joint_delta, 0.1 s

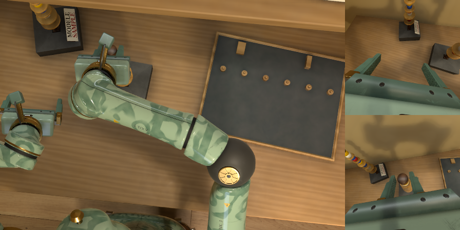R joints 148 2 -99 80 -122 93 48, 626 54 311, 71 4 -71, 6 -100 0, 36. L joints 149 54 -103 138 117 -117 118, 503 249 218, 64 24 -73, 8 -97 -24, 110. Torso joints 146. Base. Camera 323 -120 1154, 19 2 -98, 10 -100 0

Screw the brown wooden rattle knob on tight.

R426610577564569355294505 B500500500
